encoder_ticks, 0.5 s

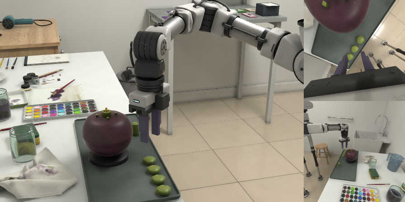R joints 45 104 -88 113 104 -87 102, 681 96 109, 0 -1 -100, -57 -82 0, 40. Torso joints 525. Camera 694 1032 568, -2 -93 -37, -100 2 -1
2561,3236,1050,3331,3230,1060,3211,40,525

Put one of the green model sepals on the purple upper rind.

2561,3220,1035,3354,3209,1078,3235,40,525
